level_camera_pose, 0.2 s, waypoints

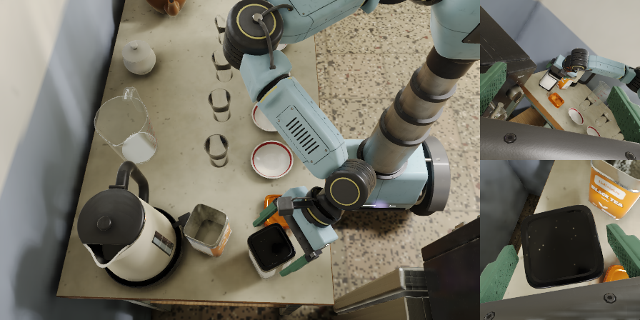R 36 716 162, -58 76 -30, -46 0 89, 96. L 582 478 285, -90 7 -44, -43 -40 81, 110. Camera 1711, -4 90 44, 100 4 0
R509679290442576470454500589096 L645619321410507456457460581110

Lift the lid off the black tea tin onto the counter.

R509679290442576470454499589096 L646619321
